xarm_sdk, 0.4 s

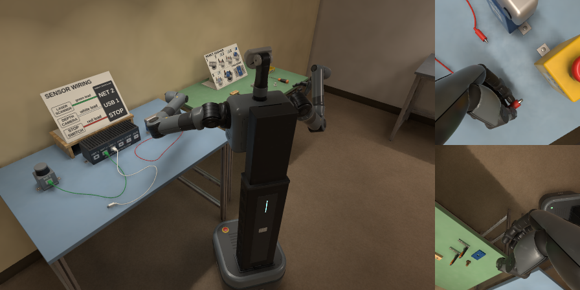R 540 -451 220, 68 69 -27, -27 -11 -96, 26, tips 17 25 124, 25 68 125, 6 68 125, -13 41 66. L 590 311 65, 45 -62 -65, 34 -55 76, 6, tips 17 -34 123, 24 -57 125, 6 -56 124, -14 -43 56. Base. Camera -1068 467 1091, 78 -19 -60, -23 -97 0
right.set_servo_cartesian([540.0, -450.9, 220.1, -105.7, 6.7, -46.4])
right.set_gripper_position(234)
right.move_thumb(16.7, 25.0, 123.5)
right.move_index(25.4, 67.7, 125.1)
right.move_middle(5.6, 68.1, 125.0)
right.move_ring(-13.1, 40.6, 66.5)
left.set_servo_cartesian([590.4, 311.4, 64.6, 130.3, -2.3, 34.2])
left.set_gripper_position(53)
left.move_thumb(17.2, -34.1, 123.3)
left.move_index(24.4, -57.3, 124.5)
left.move_middle(5.6, -55.9, 124.1)
left.move_ring(-13.5, -42.6, 56.3)
base.move(0.0, 0.0, 0.0)

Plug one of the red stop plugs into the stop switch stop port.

right.set_servo_cartesian([540.1, -450.9, 220.0, -105.8, 6.7, -46.4])
right.set_gripper_position(230)
right.move_thumb(16.8, 25.5, 124.3)
right.move_index(25.2, 67.8, 125.1)
right.move_middle(5.6, 68.2, 124.9)
right.move_ring(-13.2, 40.6, 66.6)
left.set_servo_cartesian([622.3, 329.9, 53.3, 130.5, -4.1, 34.1])
left.set_gripper_position(0)
left.move_thumb(18.7, -51.0, 117.4)
left.move_index(23.5, -48.0, 120.7)
left.move_middle(5.6, -47.2, 119.5)
left.move_ring(-13.4, -42.6, 56.2)
